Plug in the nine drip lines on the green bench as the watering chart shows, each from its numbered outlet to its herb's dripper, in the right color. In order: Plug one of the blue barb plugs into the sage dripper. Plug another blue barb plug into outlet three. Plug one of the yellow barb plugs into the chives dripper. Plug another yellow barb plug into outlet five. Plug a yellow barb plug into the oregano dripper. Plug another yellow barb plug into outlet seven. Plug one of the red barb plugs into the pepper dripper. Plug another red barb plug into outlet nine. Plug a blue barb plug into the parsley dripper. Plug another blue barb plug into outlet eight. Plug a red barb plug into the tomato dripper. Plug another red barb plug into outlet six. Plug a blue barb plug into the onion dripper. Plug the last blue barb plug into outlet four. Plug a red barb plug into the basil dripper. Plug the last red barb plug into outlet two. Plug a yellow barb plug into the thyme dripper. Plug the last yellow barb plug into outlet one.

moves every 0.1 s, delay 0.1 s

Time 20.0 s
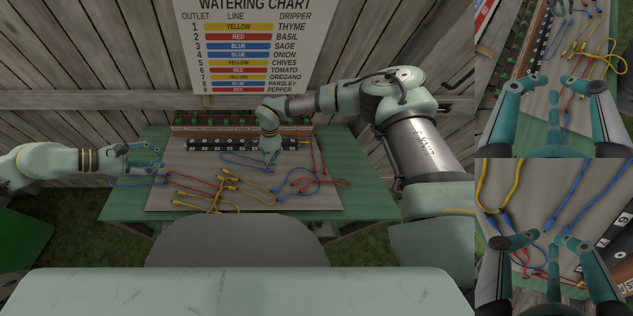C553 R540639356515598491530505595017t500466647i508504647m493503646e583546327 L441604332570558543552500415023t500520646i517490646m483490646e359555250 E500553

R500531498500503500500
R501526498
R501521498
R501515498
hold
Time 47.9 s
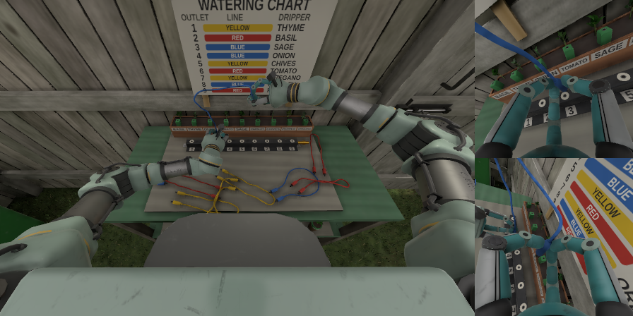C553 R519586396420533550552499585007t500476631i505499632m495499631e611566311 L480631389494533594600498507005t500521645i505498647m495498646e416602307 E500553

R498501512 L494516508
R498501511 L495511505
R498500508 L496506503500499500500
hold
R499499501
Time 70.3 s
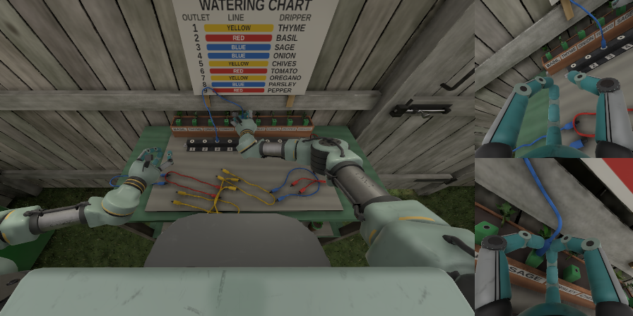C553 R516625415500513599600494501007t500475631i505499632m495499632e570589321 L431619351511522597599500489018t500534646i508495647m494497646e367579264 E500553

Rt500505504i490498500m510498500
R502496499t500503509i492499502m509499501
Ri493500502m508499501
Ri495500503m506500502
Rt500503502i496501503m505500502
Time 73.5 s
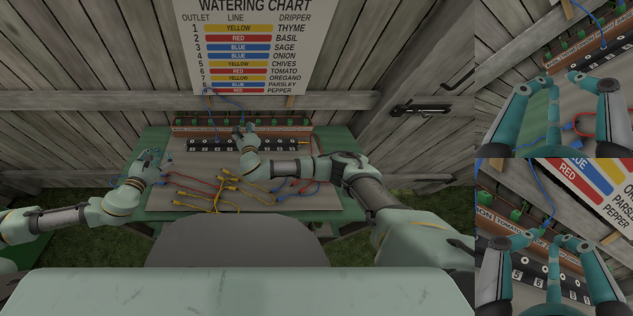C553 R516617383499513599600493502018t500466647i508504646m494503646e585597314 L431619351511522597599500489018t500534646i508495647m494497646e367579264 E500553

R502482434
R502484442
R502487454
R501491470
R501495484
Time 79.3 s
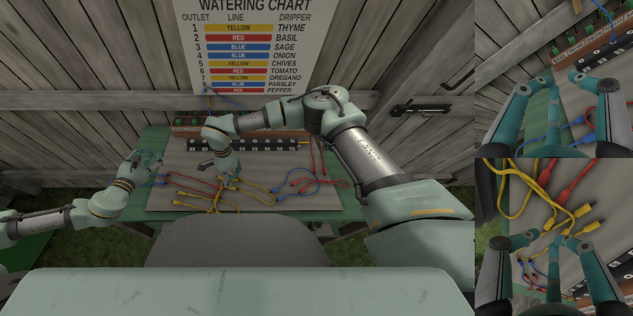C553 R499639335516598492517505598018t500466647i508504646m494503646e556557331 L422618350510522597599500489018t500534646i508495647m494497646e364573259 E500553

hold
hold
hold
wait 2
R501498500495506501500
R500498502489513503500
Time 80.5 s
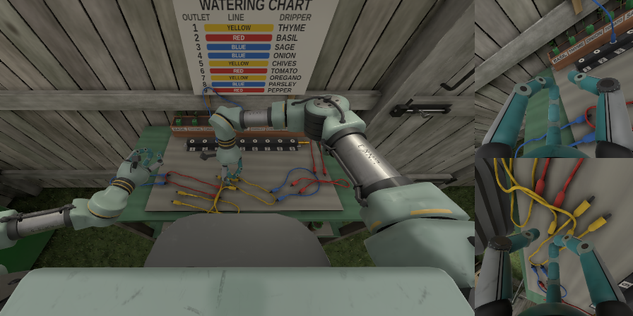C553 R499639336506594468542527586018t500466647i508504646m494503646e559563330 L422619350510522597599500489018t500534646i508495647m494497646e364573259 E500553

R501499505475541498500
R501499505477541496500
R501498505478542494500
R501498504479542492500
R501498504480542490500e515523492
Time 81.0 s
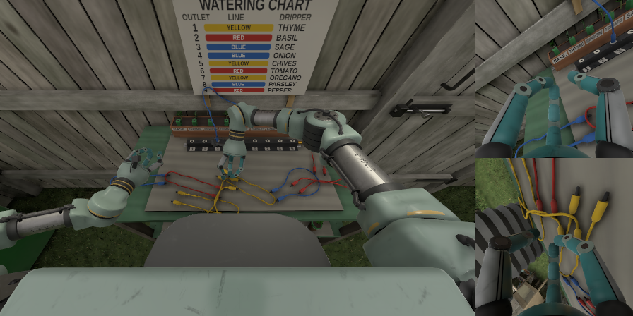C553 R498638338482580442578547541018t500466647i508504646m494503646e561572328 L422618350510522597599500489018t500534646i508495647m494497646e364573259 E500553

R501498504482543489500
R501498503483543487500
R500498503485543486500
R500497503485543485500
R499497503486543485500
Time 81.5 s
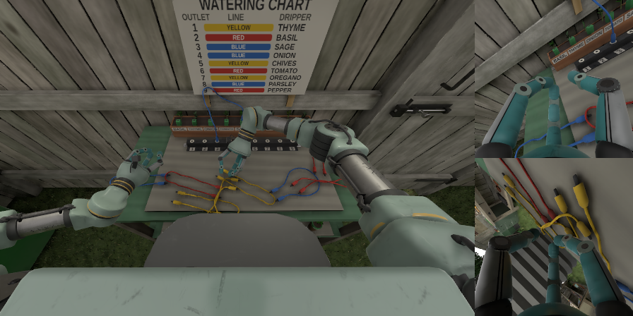C553 R498638340459569441591537481018t500466647i508504646m494503646e570580325 L422618350510522597599500489018t500534646i508495647m494497646e364573259 E500553

R499496504486543484500
R498496504486543483500
R498495504485542481500
R498495503484541480500
R498495504484540479500
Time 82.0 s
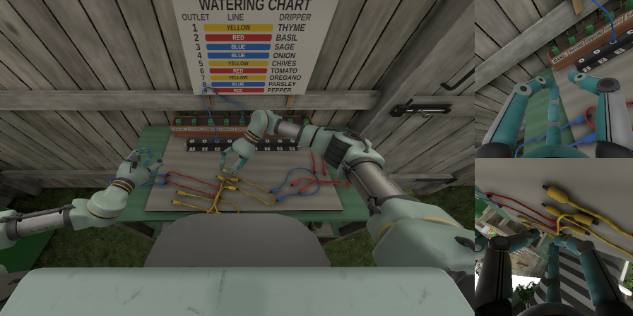C553 R496637342445570455570510430018t500466647i508504646m494503646e581584322 L422618350510522597599500489018t500534646i508495647m494497646e363573259 E500553

R498495503485539477500
R498495503487538475500
R497495503490538474500
R497495503494537473500
R497495502498536474500e488483509
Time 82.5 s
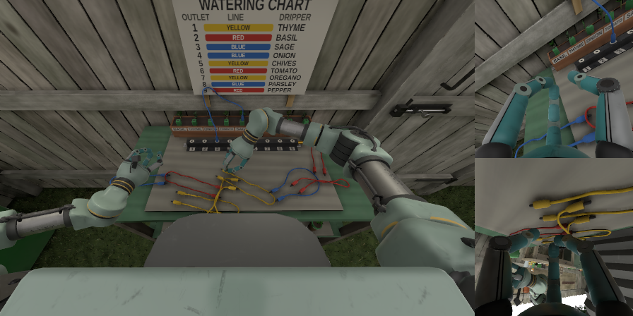C553 R495636344448580469525480405018t500466647i508504646m494503646e583581322 L422618350510522597599500489018t500534646i508495647m494497646e363573259 E500553

R498495502502535474500
R498495501507535474500
R498495502512534475500
R498495501517531477500
R498497501518526481500
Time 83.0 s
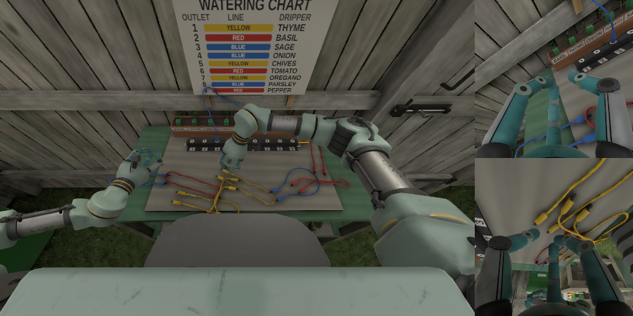C553 R495636346470595491473482405018t500466647i508504646m494503646e578573326 L422618350510522597599500489018t500534646i508495647m494497646e363573259 E500553

R495503501514517487500
R492509502
R492511503504504497500
R494510502
hold
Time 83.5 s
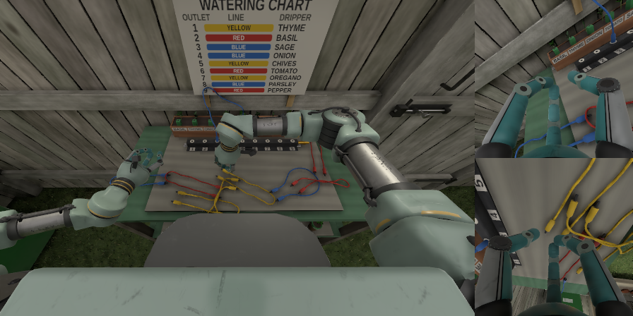C553 R493637348487598512451504413018t500466647i508504646m494503646e569569328 L422619350510522597599500489018t500534646i508495647m494497646e364573259 E500553

hold
hold
hold
R499512499500501500500
R499524499500502500500
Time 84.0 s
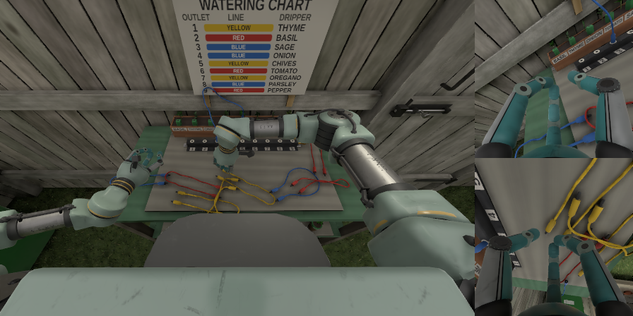C553 R492639348488598513450505413018t500466647i508504646m494503646e568570328 L422618350510522597599500489018t500534646i508495647m494497646e364573259 E500553

R499532499
R500531499
R500525499
R501520499
R501513498
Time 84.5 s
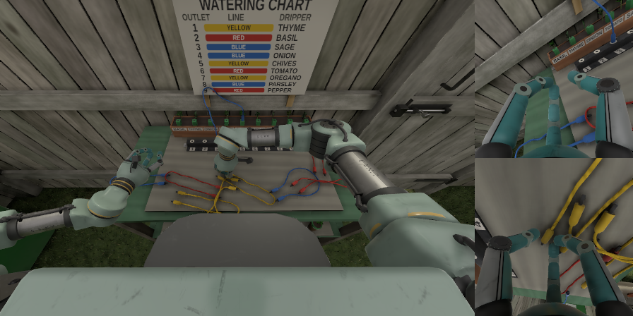C553 R491650348488598513449505414018t500466647i508504646m494503646e566577327 L422619350510522597599500489018t500534646i508495647m494497646e364573259 E500553

R501508499
hold
Ri498501501
Ri498502502
Ri497503503
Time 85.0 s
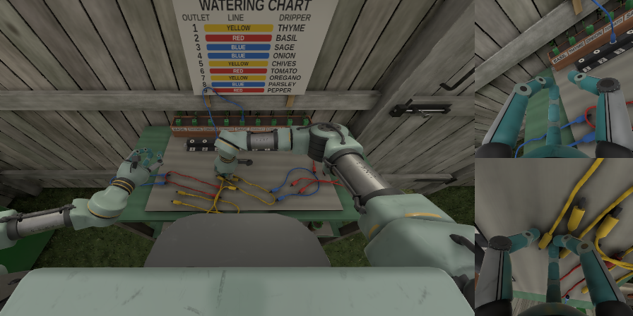C553 R491652348488598513449505414017t500466647i507503646m494503646e566579326 L422618350510522597599500489018t500534646i508495647m494497646e364573260 E500553

Ri498505503
Ri499506503
Ri501507502
Ri503508501
Ri505509500
R500503499i506509500
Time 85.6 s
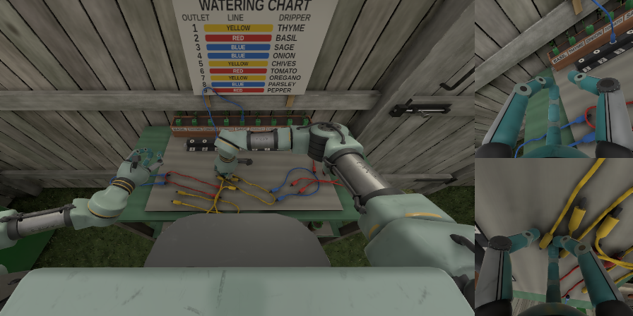C553 R491652349488598513449505414017t500466647i506504647m492504646e566579327 L422619350510522597599500489018t500534646i508495647m494497646e363573260 E500553

Ri507509500
R500498497i507507502
R501493497t500501499i506504505m502499499
R503492501i499496502
R505494505i494490500
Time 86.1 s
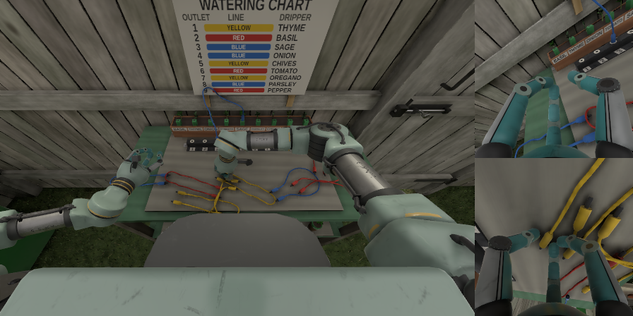C553 R491652348488598513449505414020t500466647i510509646m495503645e566579326 L422619350510522597599500489018t500534646i508495647m494497646e364573259 E500553

R505499506i495489499
R504503504i496495499
R502505501i498501499
R502505500i499503499
Ri500505500m501501500
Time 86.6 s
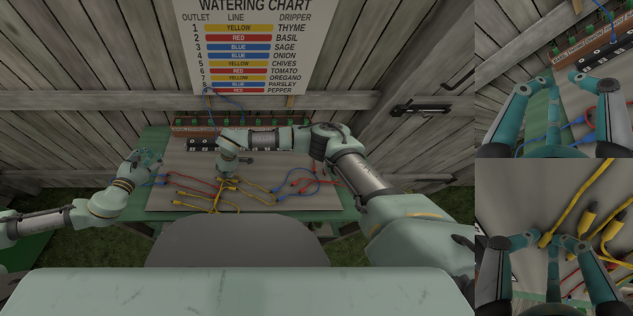C553 R492652350488598513449505414015t500467646i507501646m494503645e566579326 L422618350510522597599500489018t500534646i508495647m494497646e364573259 E500553

Ri500507500
Ri500510502
Ri500512503
Ri500513504
hold
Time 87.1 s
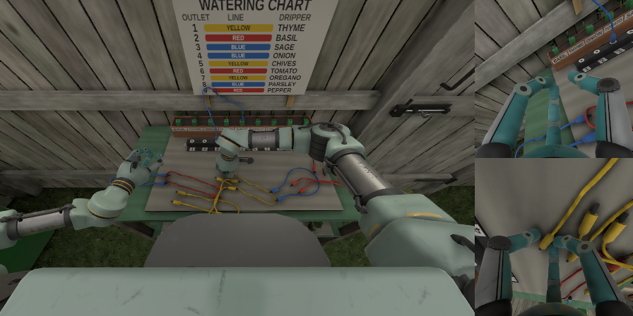C553 R493652351488598513449505414016t500467646i506504645m493504646e566579326 L422619350510522597599500489018t500534646i508495647m494497646e363573259 E500553

Rt500493498i499503498m504498492
R500505497t500494495i499496487m504498486
R500508497i499496487
R500508498t500500495
R501507499t500504494
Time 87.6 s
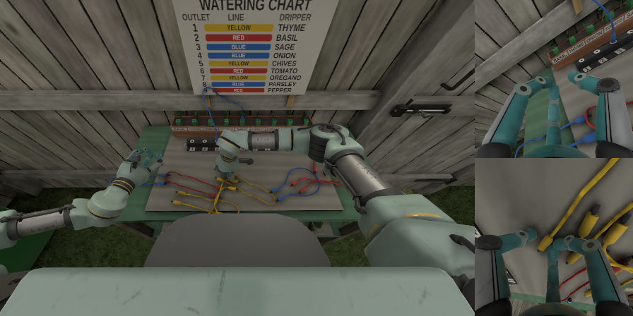C553 R493654350488598513449505414018t500461641i506504636m494501635e566580326 L422619350510522597599500489018t500534646i508495647m494497646e364573259 E500553

R501507498t500504495
R501506498t500504496
Rt500503497
Rt500504497
Rt500505498
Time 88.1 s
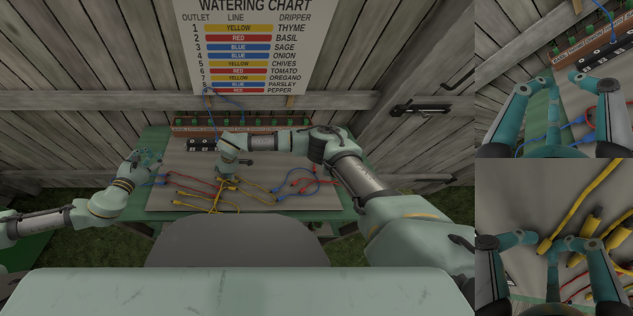C553 R493656350488598513449505414015t500466634i506503633m494501633e566581326 L422618350510522597599500489018t500534646i508495647m494497646e364573259 E500553

Rt500504499i494498500m506499500
Rt500503500
hold
hold
Ri495499498
hold
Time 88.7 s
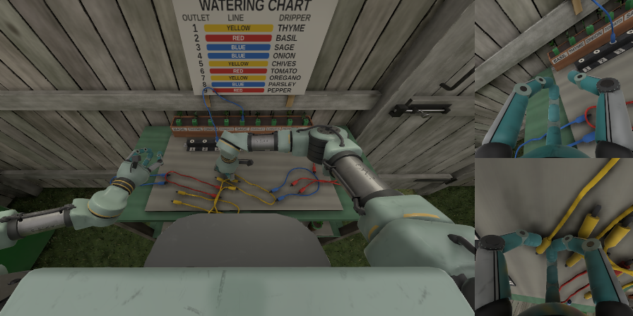C553 R492655350488598513449505414011t500471633i505501635m494499634e566581326 L422618350510522597599500489018t500534646i508495647m494497646e364573260 E500553

Rt500499501i494499495m506500495
Rt500508497i484493485m516495486
Rt500516492i476488474m523491475
Rt500518489i473487470m527489471
Rt500515491i473487472m527489472
Rt500514493
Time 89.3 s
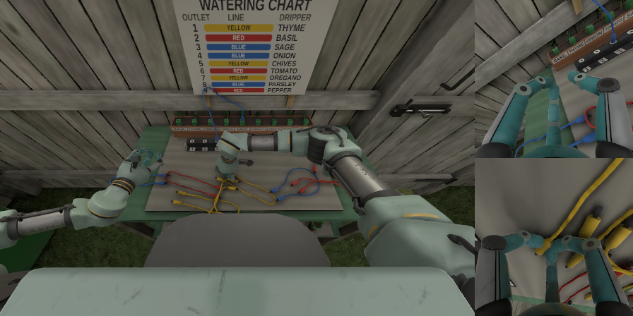C553 R493656350488598513449505414007t500475631i505500632m495498632e566581325 L422619350510522597599500489018t500534646i508495647m494497646e364573259 E500553

hold
Ri474488471
R501499500500499500500
R504488498501494502500
R508473496502487504500
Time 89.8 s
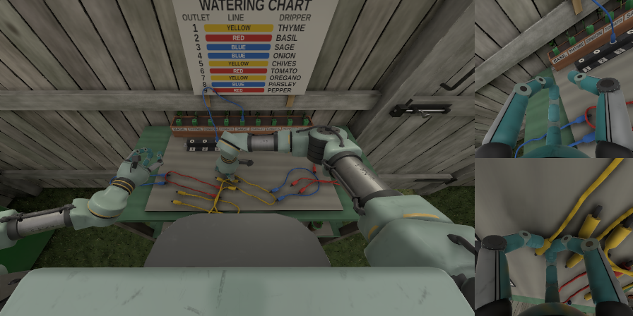C553 R492656350488598512449505414007t500475631i504499633m495498632e566581326 L422619350510522597599500489018t500534646i508495647m494497646e364573259 E500553

R512457494504476506500t500512494i475489474m526490474
R514446492505466508500t500508497i478491480m523492480
R514444492507459510500t500508496i478491479
R513446492508456511500t500511495i476490476m524491476
R511450493510455511500t500513493i475489472m526490473
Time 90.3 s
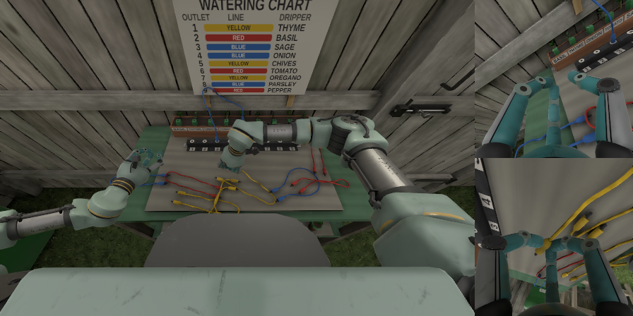C553 R496640348475596511482507402008t500474632i504499633m495498633e577573326 L422618350510522597599500489018t500534646i508495647m494497646e364573259 E500553

R510453494512455511500t500514492i474488470m527490471
R509456495514456512500i474488471
R509459496516457512500
R508461496518457513500t500514493
R507463496520458513500
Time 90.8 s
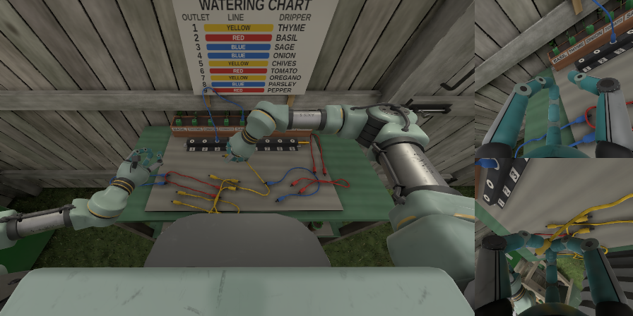C553 R499623346456589507537525410007t500475631i504499633m495498633e591564324 L422619350510522597599500489018t500534646i508495647m494497646e363573259 E500553

R507464496522459514500
R506465496524460514500
R506466497526462514500
R505467497527463514500
R505468497529464514500
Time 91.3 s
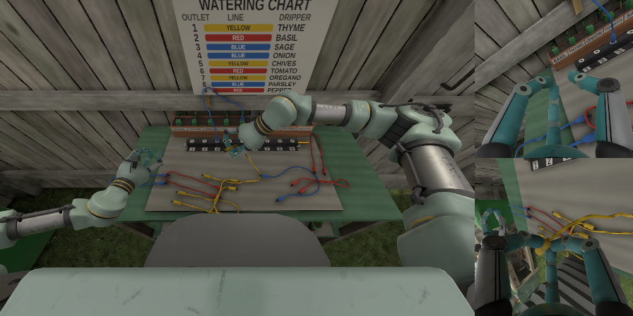C553 R500610345438578504568556452007t500475631i504499633m495498633e602561319 L422619350510522597599500489018t500534646i508495647m494497646e363573259 E500553

R505469497530465515500
R505470497532467515500
R504470497533468516500
R504470497535470516500
R504471497536471516500
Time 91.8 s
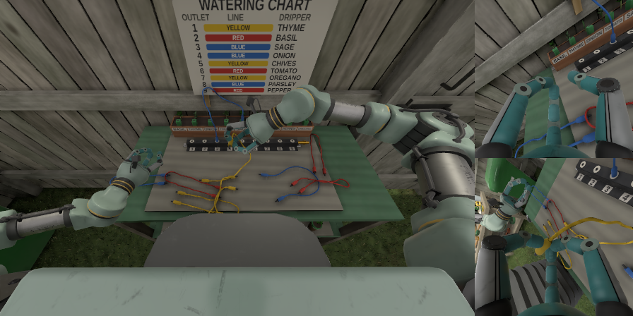C553 R501598344423564501564576510007t500475631i504499633m495498633e610562314 L422619350510522597599500489018t500534646i508495647m494497646e363573259 E500553

R504471498537473516500
R503471498538475516500
R503471498539476516500
R503470498540478516500
R503470498541480516500t500512494i475489474m525491474
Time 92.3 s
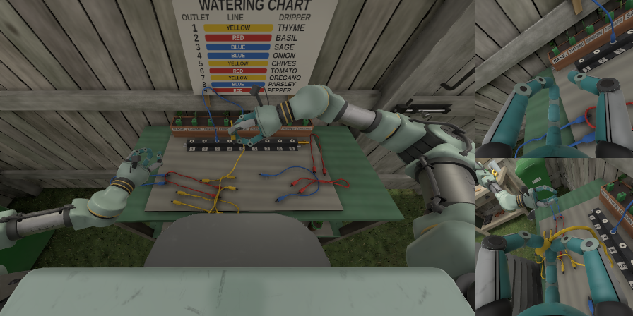C553 R501587344412547500536568564007t500475631i504499633m495498633e614568310 L422619350510522597599500489018t500534646i508495647m494497646e363573259 E500553

R502469498542482516500t500514493i474488471m527490471
R502468498543483516500t500513494i475489473m526490473
R502467498543485516500t500509496i478491479m522492479
R502464498544486516500t500507497i479491481m521493481
R502462498543488516500
